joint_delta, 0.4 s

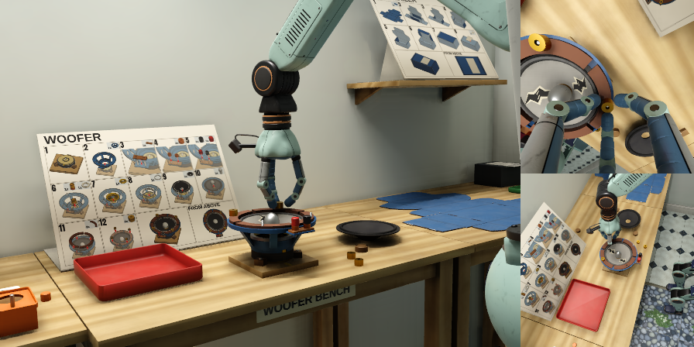R joints -9 37 92 -2 44 87, 524 88 114, 1 -1 -100, 25 -97 1, 23, tips 0 -19 147, 17 10 147, -17 10 147. Torso joints 280. Base. Camera -349 746 321, 81 -57 -14, -58 -82 -3

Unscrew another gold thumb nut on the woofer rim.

R500500500500499981501t500500500i500500500m500500499 B500500500
